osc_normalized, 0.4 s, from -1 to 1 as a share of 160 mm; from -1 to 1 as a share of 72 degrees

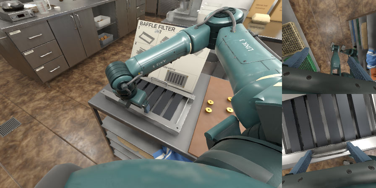R 395 -188 87, 16 -31 -94, -88 -47 0, 97. L 337 278 239, 0 1 -100, 0 -100 -1, 110. Base. Head -30 46. Camera 99 -40 492, 60 -35 -72, -50 -87 0

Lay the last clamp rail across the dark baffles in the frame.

[0.050, -0.100, -0.033, 0.000, 0.000, 0.000, -0.59, 0.000, 0.000, 0.000, 0.000, 0.000, 0.000, -1.00, 0.000, 0.000, 0.000, 0.000, 0.000]
